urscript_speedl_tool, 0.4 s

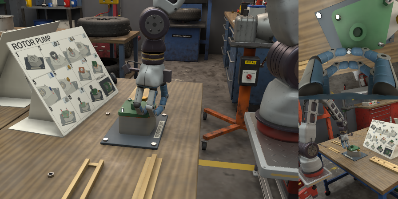R 8 331 779, -1 100 1, 43 0 90, 9, tips 18 -10 130, 18 14 130, -18 7 128, -18 -6 129. Base. Camera 405, 0 34 94, 100 -1 0

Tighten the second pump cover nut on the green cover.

speedl(in_tool([0.006, -0.023, -0.002, -0.01, 0.00, 1.40]), a=5)
rq_move(242)
set_thumb([0.000, -0.008, 0.004])
set_index([0.000, 0.012, 0.006])
set_middle([0.000, 0.005, 0.003])
set_ring([0.000, -0.007, 0.004])
set_base([0.000, 0.000, 0.000])
